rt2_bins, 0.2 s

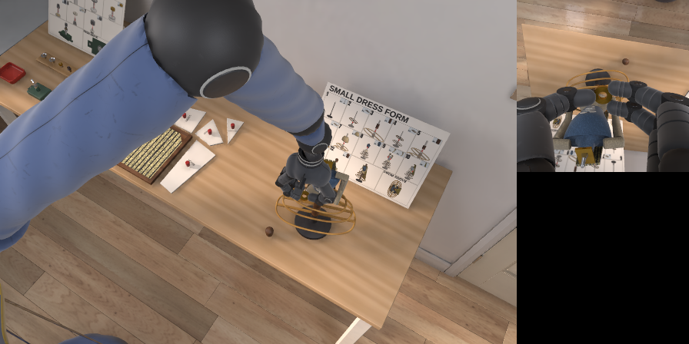R 152 -928 1084, -2 -1 -100, 71 70 -2, 15, tips 0 -21 158, 15 16 160, -15 17 160. Base. Camera -326 -639 2087, 50 -17 -85, -32 -95 0

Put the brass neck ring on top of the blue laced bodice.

0 143 113 158 128 126 113 255 128 128 128 128 128 128 128 128 128 128 128 128
